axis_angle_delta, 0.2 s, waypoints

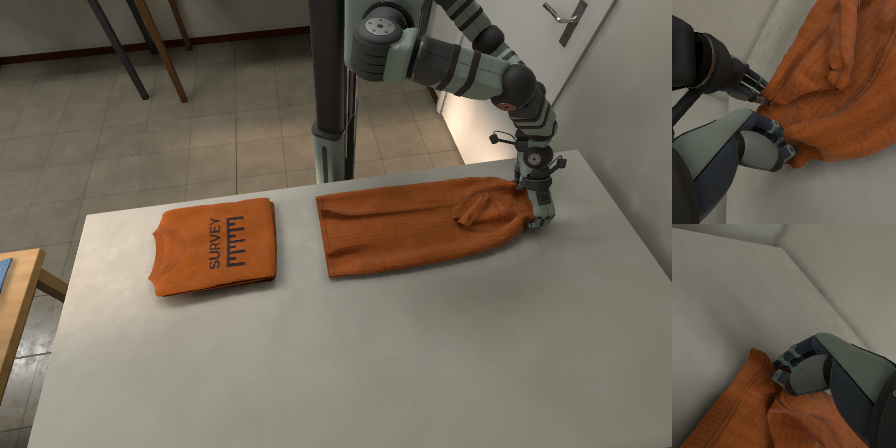R 585 -168 812, 10 6 -99, 52 -86 0, 1, tips 14 35 103, 18 49 105, 4 48 104, -11 45 103. L 518 -52 812, 8 5 -100, -52 85 1, 0, tips 15 -36 102, 18 -50 106, 4 -48 105, -11 -44 102. Base. Camera 268 -911 1701, -21 50 -84, 93 37 -2

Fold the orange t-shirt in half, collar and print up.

right position: -1.2 -0.7 1.6; rotation: 0.54 -0.80 -0.25 0.4; gripper: 0.0; thumb: 0.5 3.4 -2.2; index: -0.2 -2.4 -1.2; middle: 0.0 -1.0 -0.4; ring: 0.1 -0.1 0.0
left position: -1.2 -0.6 1.6; rotation: 0.56 -0.82 -0.14 3.6; thumb: 0.4 -3.1 -2.0; index: -0.2 2.4 -1.2; middle: 0.0 1.1 -0.5; ring: 0.0 0.1 -0.1
base: 0.0 0.0 0.0
